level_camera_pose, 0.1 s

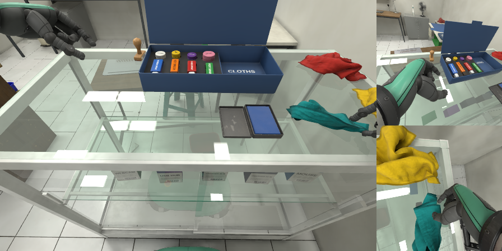R 421 306 272, -36 86 36, 60 51 -62, 16, tips 15 25 125, 15 69 125, 6 43 74, -10 40 66, -21 39 59. L -241 176 398, 71 71 -1, -1 0 -100, 30, tips 15 -16 125, 15 -78 126, 6 -44 74, -10 -40 66, -22 -39 59. Base. Head 0 44. Camera 336, 0 75 66, 100 0 0
R605577318464586536560551438016t500500500i500500500m500500500r500500500l500500500 L440544350571571499499500400030t500500500i500500500m500500500r500500500l500500500 B500500500 E500500

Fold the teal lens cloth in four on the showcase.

R604577319464586536560551438016l501500499 Lt499500500i500501500m500500499r500500499
